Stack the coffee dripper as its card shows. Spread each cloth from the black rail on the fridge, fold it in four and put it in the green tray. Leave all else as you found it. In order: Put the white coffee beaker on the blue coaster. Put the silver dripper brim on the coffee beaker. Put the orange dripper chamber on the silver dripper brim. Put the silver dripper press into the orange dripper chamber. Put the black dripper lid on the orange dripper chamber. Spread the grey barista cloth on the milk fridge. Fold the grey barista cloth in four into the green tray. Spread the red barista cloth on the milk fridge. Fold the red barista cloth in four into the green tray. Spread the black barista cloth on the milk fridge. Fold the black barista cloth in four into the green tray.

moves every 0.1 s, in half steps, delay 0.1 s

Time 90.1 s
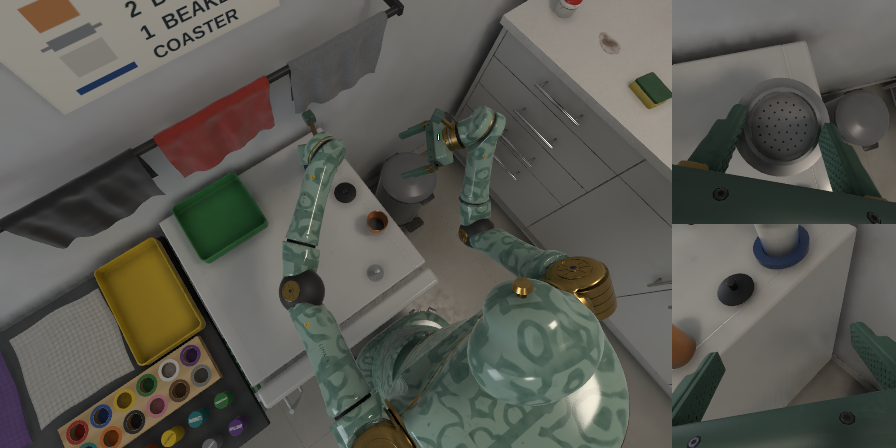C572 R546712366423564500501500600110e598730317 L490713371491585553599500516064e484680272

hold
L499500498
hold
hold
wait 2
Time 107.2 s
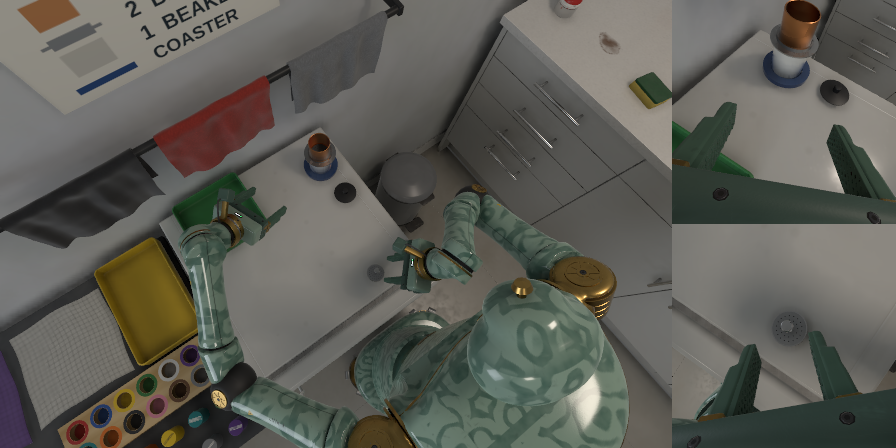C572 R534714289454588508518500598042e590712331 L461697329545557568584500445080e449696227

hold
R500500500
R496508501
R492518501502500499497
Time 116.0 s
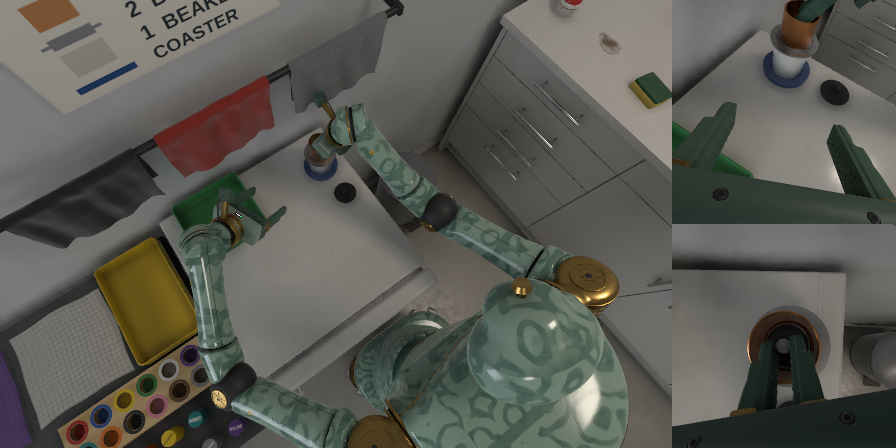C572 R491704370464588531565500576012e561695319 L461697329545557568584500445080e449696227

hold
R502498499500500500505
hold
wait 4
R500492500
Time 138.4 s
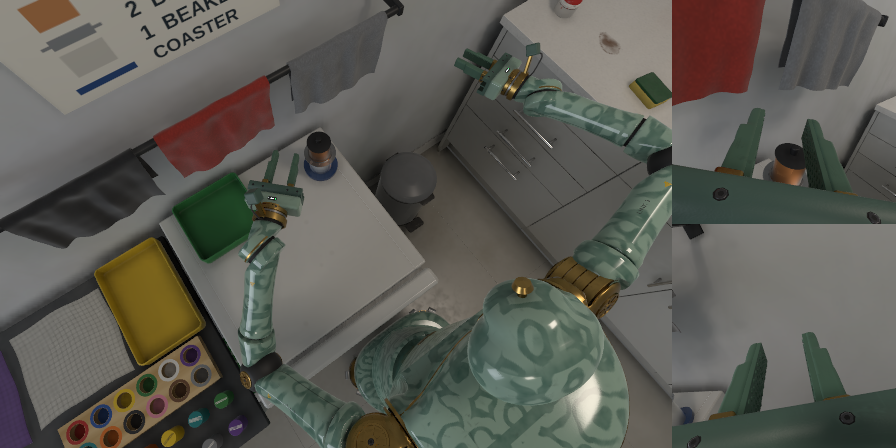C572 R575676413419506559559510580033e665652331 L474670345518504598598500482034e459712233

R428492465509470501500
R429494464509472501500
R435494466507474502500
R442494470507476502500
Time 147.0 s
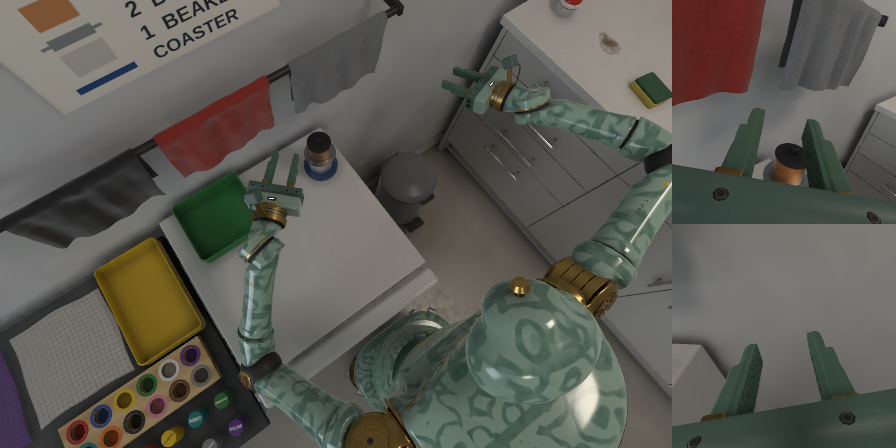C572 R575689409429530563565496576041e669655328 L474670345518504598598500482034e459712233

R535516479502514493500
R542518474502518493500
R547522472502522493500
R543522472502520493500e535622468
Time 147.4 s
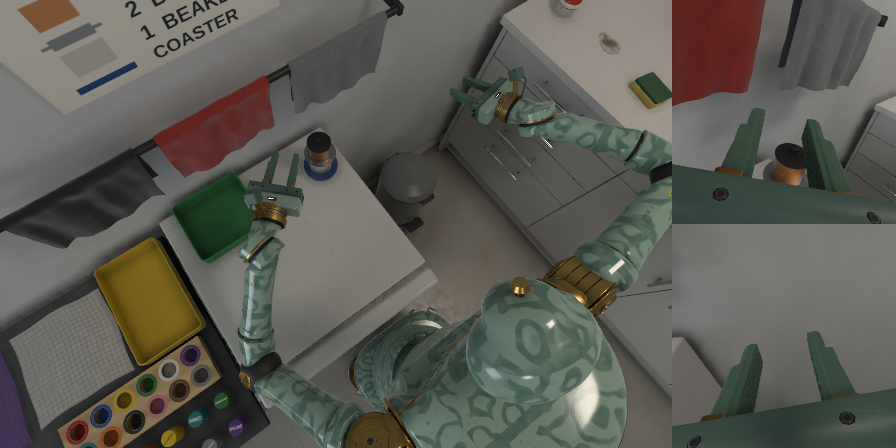C572 R584693404438533572574492567041e677665323 L474670345518504598598500482034e459712233

R535522474502516493500
R530520478500514494500
R527514482500512494500
R522510485501510496500
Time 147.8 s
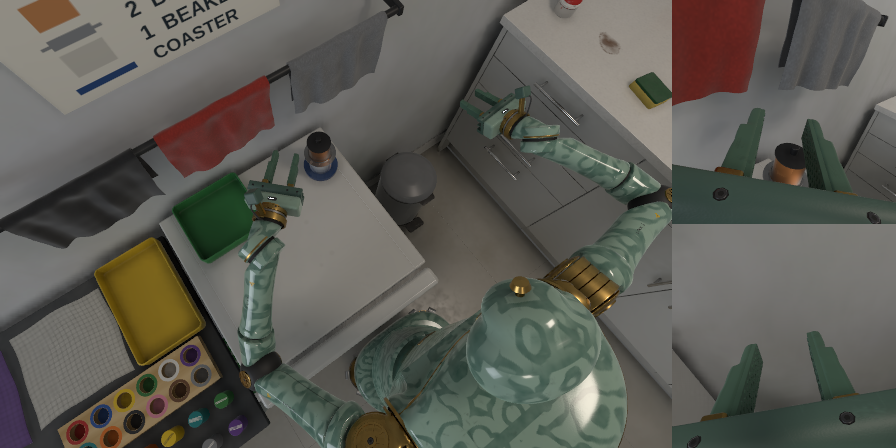C572 R591697399449535579580487558041e680688317 L474670345518504598598500482034e459712233

R516506492501508497500
R509502497
hold
hold
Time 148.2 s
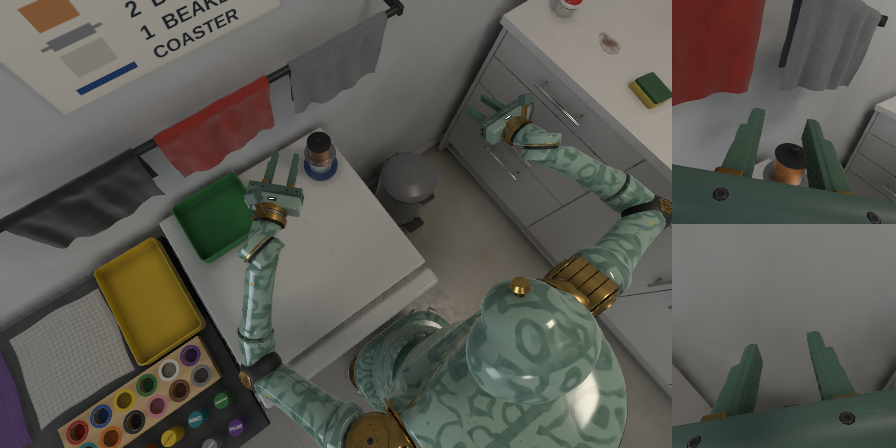C572 R594698398453535581583486554041e680691315 L474670345518504598598500482034e459712233

hold
R500500500 L500500500
Re499498498 Le503498497
R502500499e501494497 Le506494494
Re501488496 L501500497e507490489
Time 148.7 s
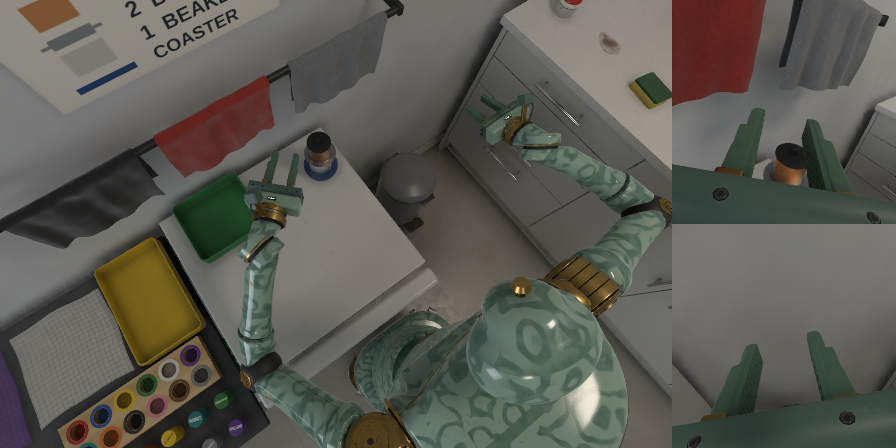C572 R594699398453535581583486554041e680690315 L474670345518504598598500482034e460711233

R501502497e501484496 Le510486486
Re498482494 Le512482485
Re498484494 L500502500e513480484
Re495488493 L500502500e513476483
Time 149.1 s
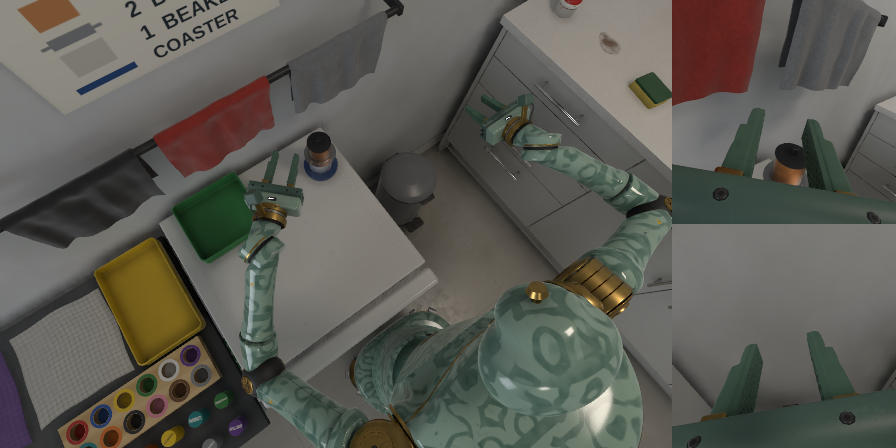C572 R594699398453535581583486554041e680686314 L474671345518504598598500482034e462707230

Re494492489 Le515474482
Re493492488 Le515472482
R501502497e493492488 Le513470483
Re491492488 Le513470484
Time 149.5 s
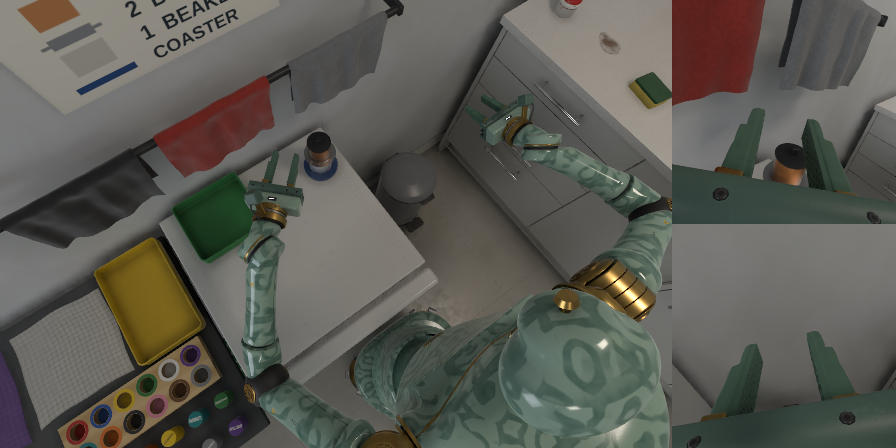C572 R594699398453535581583486554041e679684311 L474671345518504598598500482034e465701226

Re491492488 Le513470484
Re491490486 L501500497e512468485
Re491490486 Le512468487
Re491490488 L499498498e511470490
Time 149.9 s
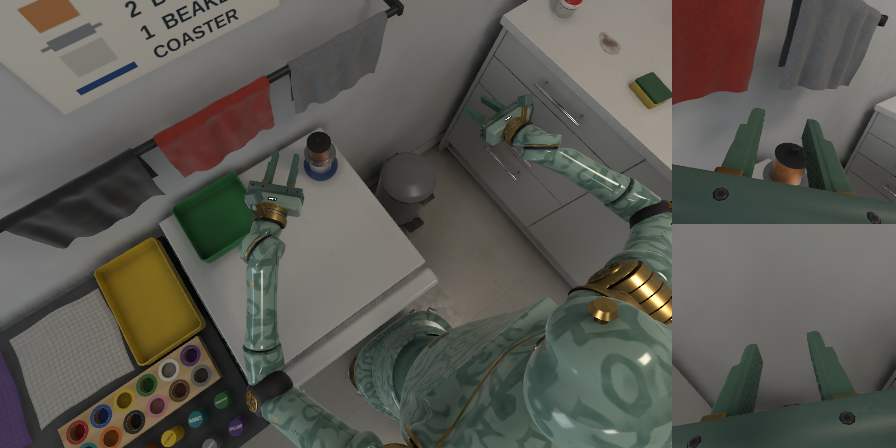C572 R594699398453535581583486554041e677682308 L474671345518504598598500482034e468694223

R502498499e492490490 Le508474493
Re495492491 Le506480494
Re496492495 L502498499e505484496
R499496498 Le503488497
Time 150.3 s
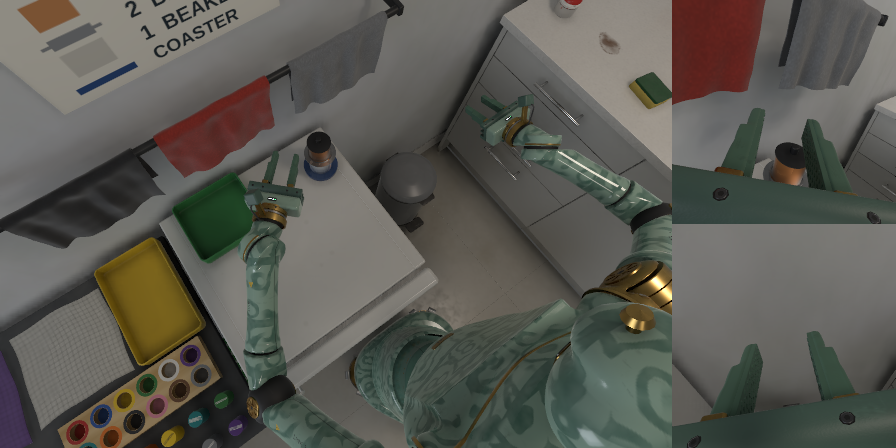C572 R594699398453535581583486554041e675680307 L474671345518504598598500482034e469689221

hold
hold
hold
hold
R502498499
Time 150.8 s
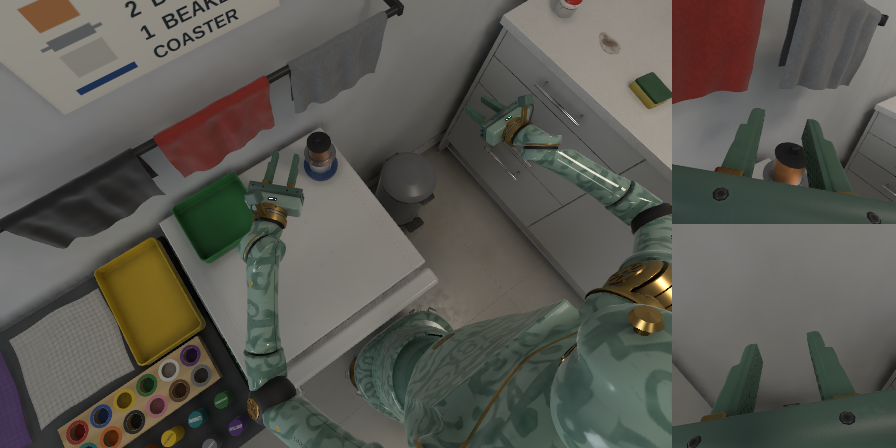C572 R594698398453535581583486554041e675680306 L474671345518504598598500482034e470689221

hold
R495498498497498499500 L500498500
R482496496496496499500 L501498502
R466494495494492500500 L502498506
R453494494491490499500 L503500508
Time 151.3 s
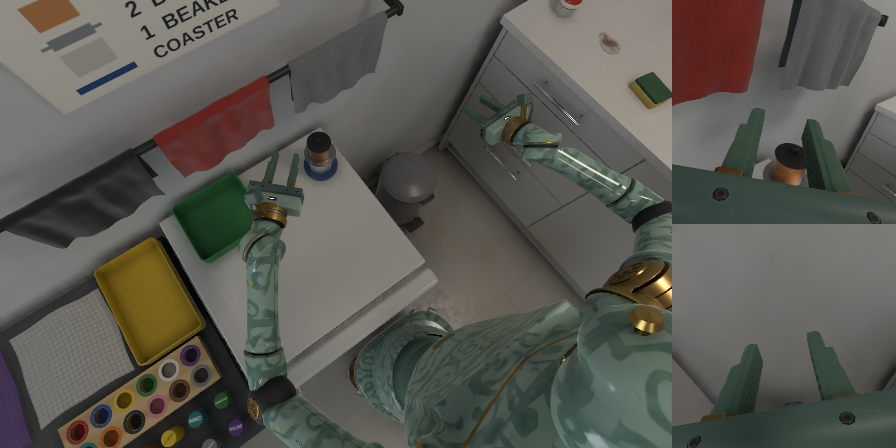C572 R591698397451537579581487557041e674679309 L474670345518504598598500482034e470688222

R439492490487486498500 L504500511502500499503
R425490487483482500500 L505500513
R419488489483480500503 L505500515
R421488488485480501500 L505500515
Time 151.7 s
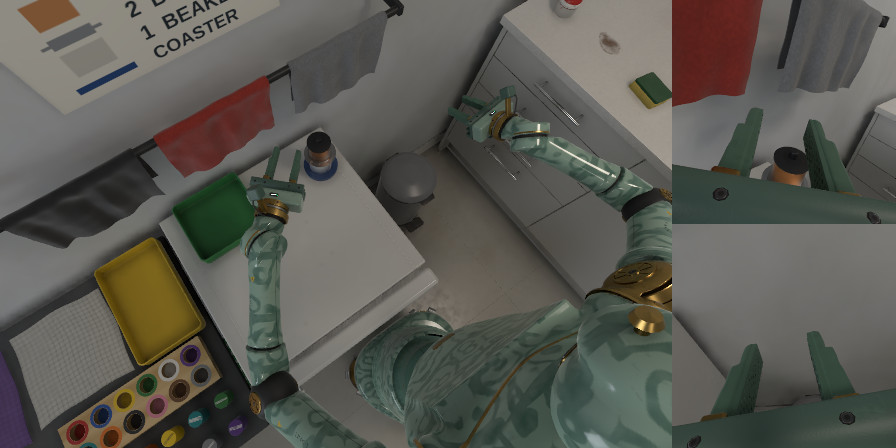C572 R574696395442546567573493568043e666677317 L475671349518503598598500482037e471688225

R424484489488480502500 L507500514
R431482493491478505500 L505498515502500499500
R439480497495478510500 L505498515502498499504
R445478501500480513500 L507500514
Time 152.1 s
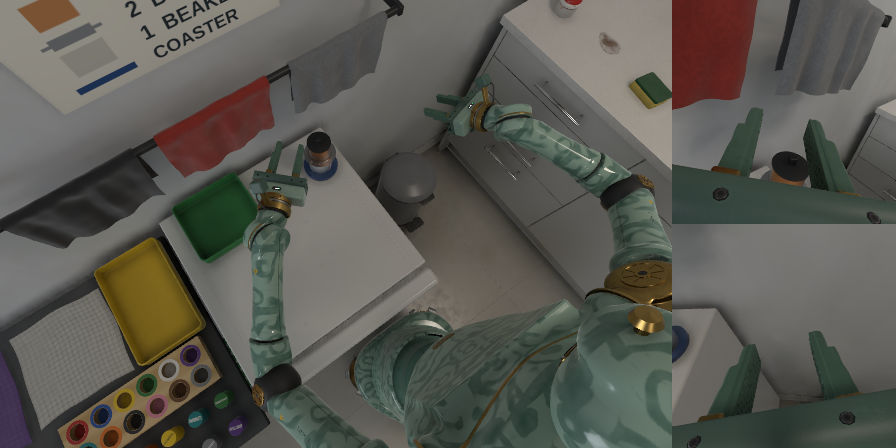C572 R560693394432548555563500578044e657677324 L476671352518502598598500482037e473688228

R452474503505480515503 L505500513502500499503
R457472505507480519500 L505500515
R462472507508480521500 L505500515
R462470507509480520500 L505500515
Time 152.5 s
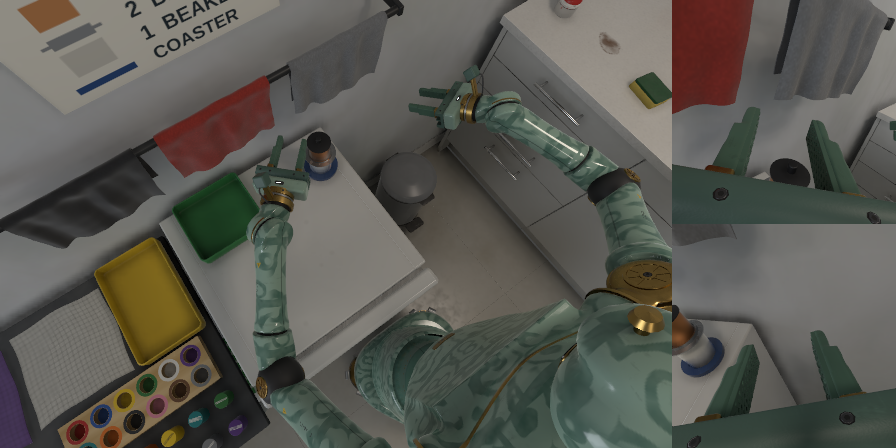C572 R549688395419537546550504586047e651676326 L478671355518501598598499482042e474687231

R462472507511480519500 L505500515501500502503
R462472507509480520500 L505500515
R464470507509480520500 L505500513502500499500
R466472506509482520500 L505498513
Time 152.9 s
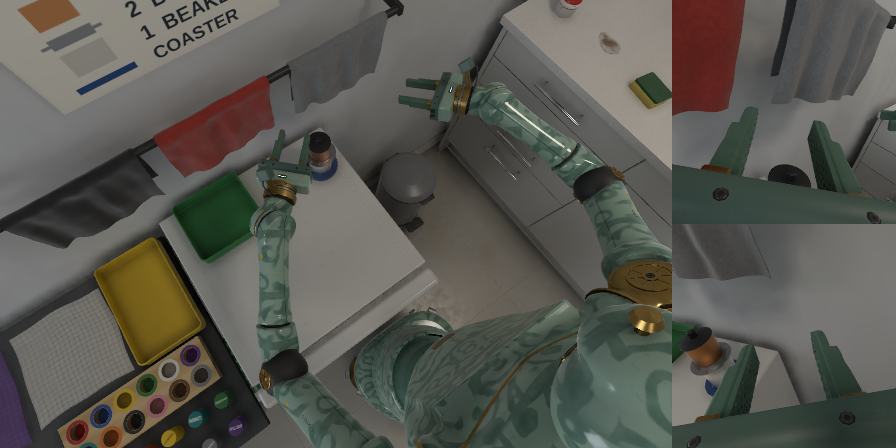C572 R541681397409521535536504593047e642680328 L479671359518501598598500482045e476686235

R467474503509484518500 L505498513
R472476504508484516500 L504500511
R478482504507486512500 L503500509500500500503
R482484502506490511500 L505500507
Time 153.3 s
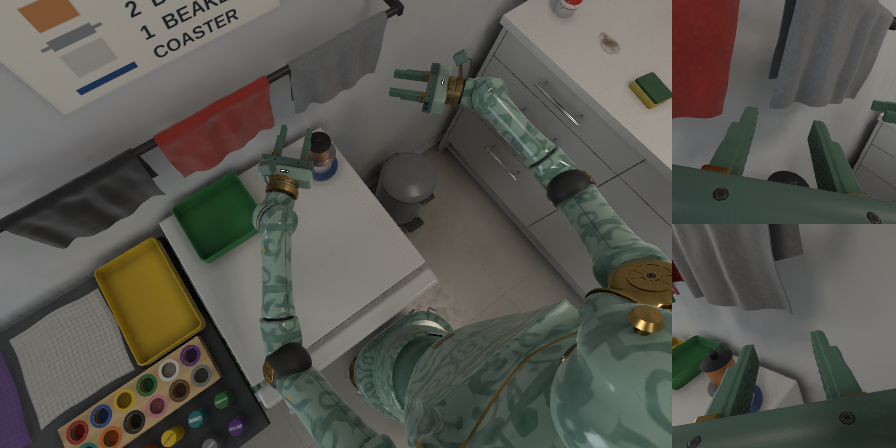C572 R534676398403507523523502597047e630683328 L480671362518500598598500482046e477685237

R485486501503494509500 L504500505
R489490500503494508500 L501498504
R491492499 L501498502
hold
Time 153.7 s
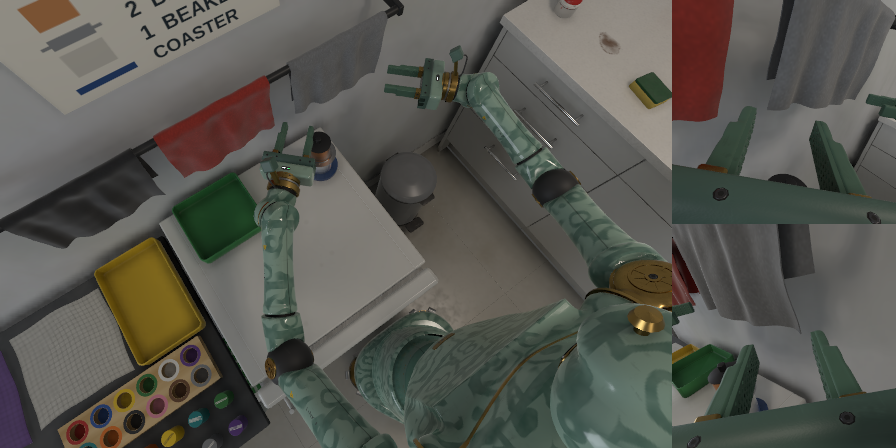C572 R531674399402500518518501598047e624683328 L480671363518500598598500482048e478685238

hold
hold
R492500503500498500503 L501500508500502500500
R483500506501494502500 L500500517500506500500
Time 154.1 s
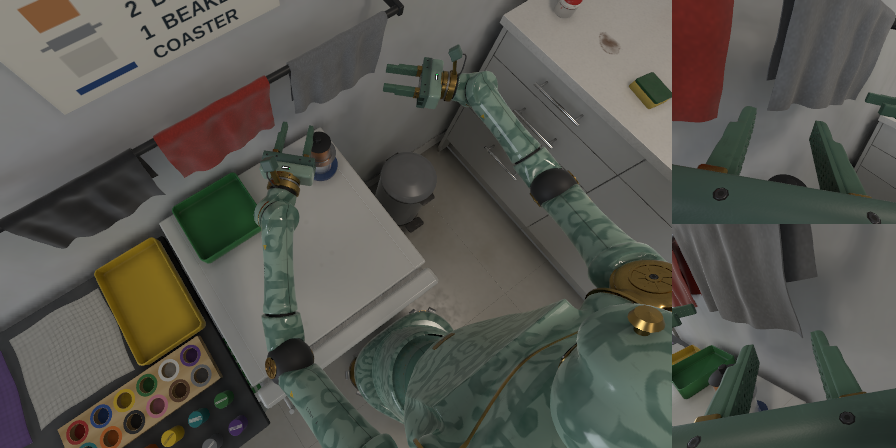C572 R531674399402500518518500598049e623682328 L480672364518500598598500482048e479684239

R477498508501492502500 L500500523500510500500
R472498506500492500500 L503500525500512500500
R472498506502492499500 L505500526502510499500
R474498505502494499500 L505498526502508499500
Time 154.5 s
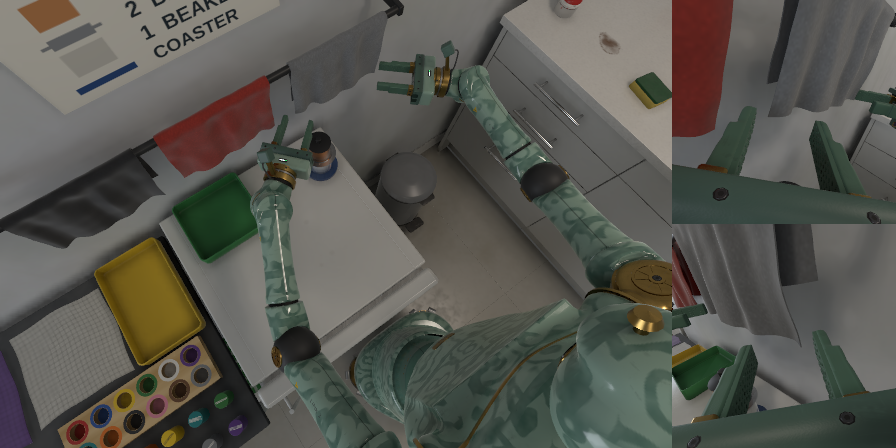C572 R525674401401500512512500599050e613677331 L480672369526500597597500474048e484681247

R474498503 L506500528500506500500
R473498501 L508498527
R477498500 L509498524
R483498500 L507500519
